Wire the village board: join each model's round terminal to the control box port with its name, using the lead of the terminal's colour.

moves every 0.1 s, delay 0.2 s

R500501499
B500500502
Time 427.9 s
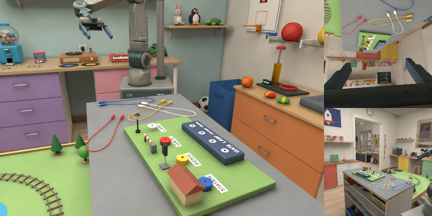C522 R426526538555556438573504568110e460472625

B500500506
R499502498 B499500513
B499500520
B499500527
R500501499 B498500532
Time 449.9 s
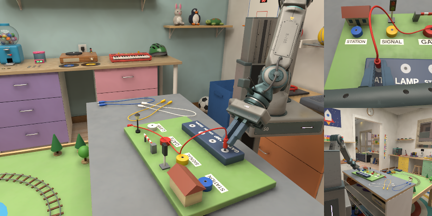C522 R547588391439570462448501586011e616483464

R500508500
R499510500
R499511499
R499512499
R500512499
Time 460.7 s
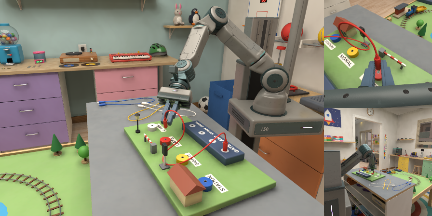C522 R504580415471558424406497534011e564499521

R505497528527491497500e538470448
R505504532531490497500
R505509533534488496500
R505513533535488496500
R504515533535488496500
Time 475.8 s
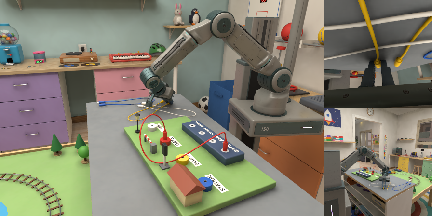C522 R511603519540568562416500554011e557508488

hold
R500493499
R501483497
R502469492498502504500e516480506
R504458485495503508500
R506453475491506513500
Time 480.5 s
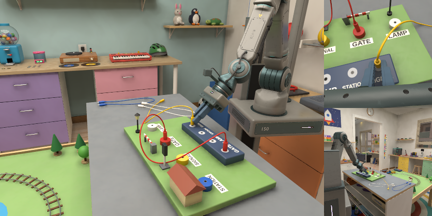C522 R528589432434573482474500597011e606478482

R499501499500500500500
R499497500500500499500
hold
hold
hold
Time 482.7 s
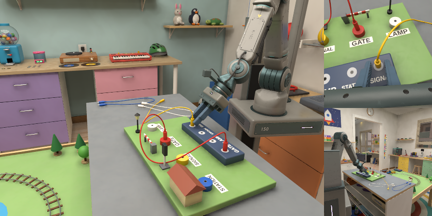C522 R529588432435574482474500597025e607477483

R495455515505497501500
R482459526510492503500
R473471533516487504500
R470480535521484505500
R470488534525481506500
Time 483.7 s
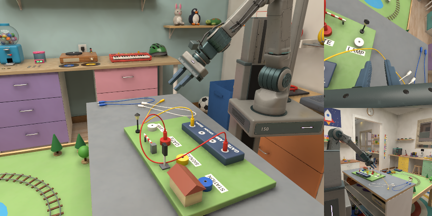C522 R508564459430572495440446558028e614474496

R477502529528480502500
R477504528528481501500
R478506528528481500500
R479506528529481499500
R480507527529481498500
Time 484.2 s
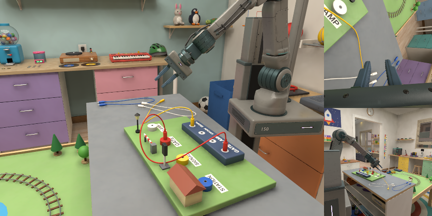C522 R495566474428570505430428500028e606475495

R480509527528482498500e480506500
R480512527528482497500
R481514527528482496500
R482516526528482495500
R483519527528482494500
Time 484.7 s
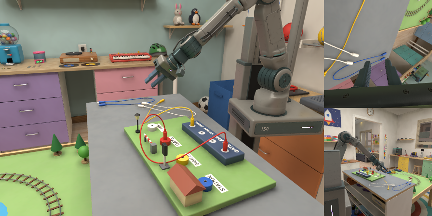C522 R484572489428568516438447442028e595479494

R485524527527483493500
R487528525526484493500
R493529520522487494500
R499528515517490495500
R503521509510494497500
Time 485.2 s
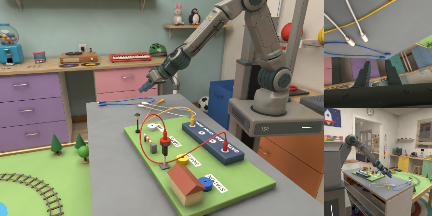C522 R477585502430566527457490410028e582486491

R504514506504497499500
R503507502501499500500
R502503500
hold
hold
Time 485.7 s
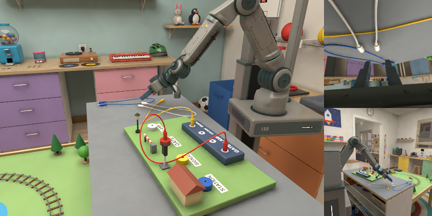C522 R478592505430565528463500407028e578488491

R498503502
R495508503
R493514504500499499500
R493518503
R495518502
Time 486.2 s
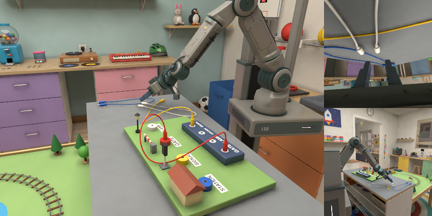C522 R477595506430565528463500407028e575490491

R497515501
R499510501
R500507500
hold
hold
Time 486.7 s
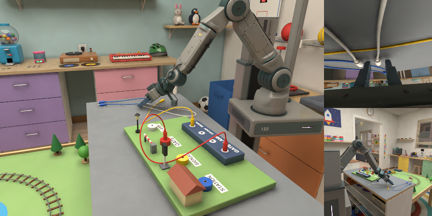C522 R475603506430566528463500407028e570494492

hold
R500500500500500500472
hold
hold
hold
hold
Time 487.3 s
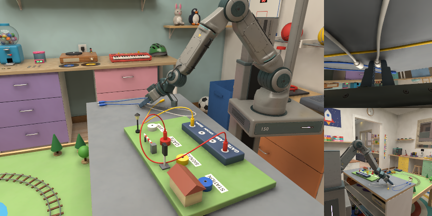C522 R475603506430566528463500407011e570494492

hold
R500493500
R501483499499500501500
R502470495494502502500
R502460491488505503500e527480505
R503457485481507505500
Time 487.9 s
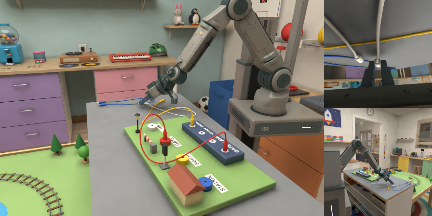C522 R476596506429566526462497407011e575490492

R504459480474510505500
R505464476470511504500
R505469474470511504500
R505475475471512502500
R505479475472512499500
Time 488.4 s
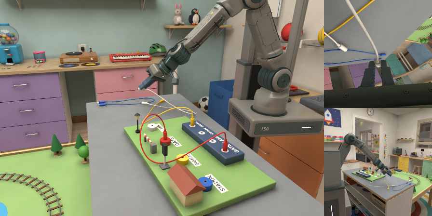C522 R478576495427568508449454427011e590481496

R506481474472512498500
R507482472470512496500
R508484468469513494500
R508486469469514492500
R509488467470514491500
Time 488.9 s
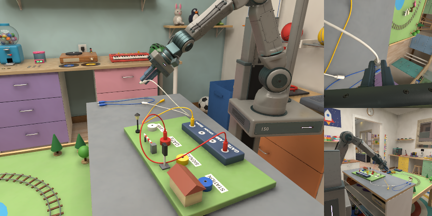C522 R481565480430571488434430474011e595478509

R508489466471514489500
R509492464472515487500
R509495463473515485500e492505509
R510498462475515484500e489505506
R510503462476515483500e487506501
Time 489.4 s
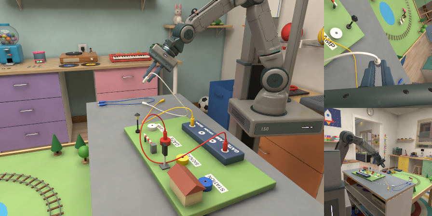C522 R486560462440573468420447528011e593479515

R511510459477515482500
R511519460479514481500
R509531467484512484500
R506542475488510487500
R504544484493506492500
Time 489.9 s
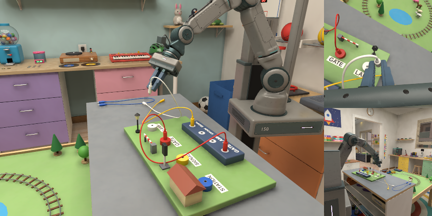C522 R491567442453576454423491563011e584484513

R502540493
R502530498
R500519500500500500500
R500509500
hold
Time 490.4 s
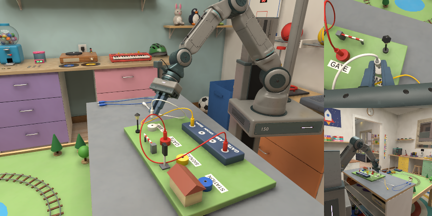C522 R492586438456576451426501567011e574490511

hold
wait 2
R500500500
R500502500
R500504500500500499500
R500504501
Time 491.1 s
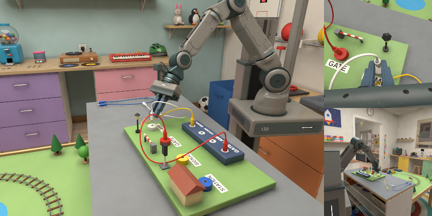C522 R492587438456576451426501567011e573490511

R499503501501500499500
R500503500
R500504499
R500505500
R500506500
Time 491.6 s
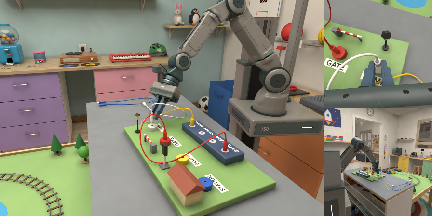C522 R492589438458577452426501567011e572491510

R500506500
R501506500
R500507500
R500507500
R500508500
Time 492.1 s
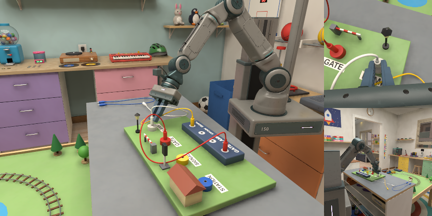C522 R492591438457576452426501567011e571492510

R500510500
R500510500
R500511500
R500514500501500498500
R499501499500500499500
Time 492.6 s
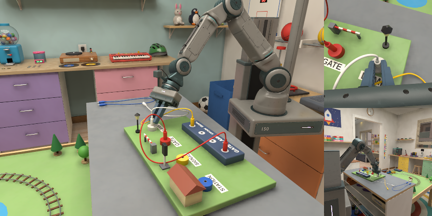C522 R492593438456575451426500567011e570493511

R499501500501500498500
hold
hold
hold
hold
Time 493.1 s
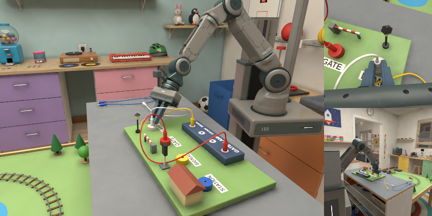C522 R492593438457576451426501567011e570493511

R500500500501500499500
R500499500
hold
hold
R500499500500500500514
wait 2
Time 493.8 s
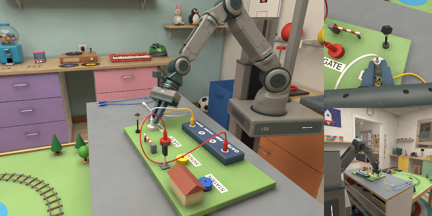C522 R492593438458577452426501567011e570493510

hold
R502496502
R504491505
R507480510
R510468516
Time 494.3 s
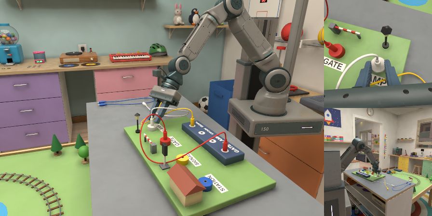C522 R493591439458577452426501567025e572492511

R511460524502499499500
R509458532506496499500
R503463537512493498500
R499472541520489497500
R495481543525485496500
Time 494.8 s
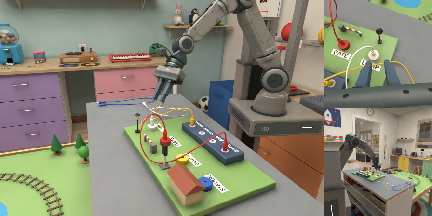C522 R497571453461581457423496563025e587483518

R492489544528484495500
R491496544529484495503
R490501541529484496500
R489504540529484496500
R488508539529483496500e480511494
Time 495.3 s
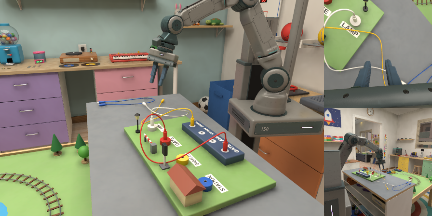C522 R493566475475597492408479532028e585483514

R488512538529483496500
R488514537529484496500
R488517534529484496500
R488521533529484496500
R489525531528484496500
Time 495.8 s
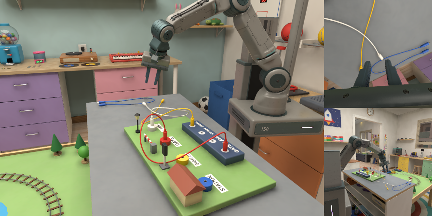C522 R487572495478591536402480491028e575489509

R489529527527484496500
R490530522524486497500e479517490
R493530517519489498500
R495525512512493499500
R497517506506496499500
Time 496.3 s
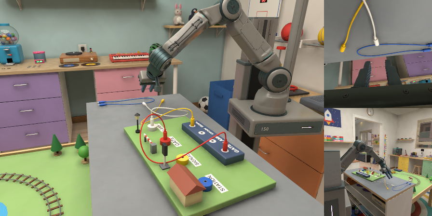C522 R481587508469569565408497460028e565497504

R499510503
R500504501501500500500
hold
hold
hold
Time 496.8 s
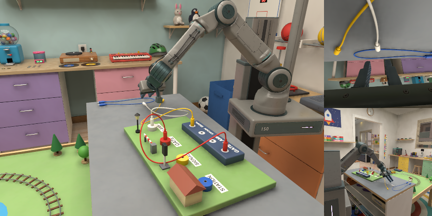C522 R481592510468566568410500457028e562500502

R499504503
R498509505
R496514507500499500500
R496518507
R497518506
R498516503
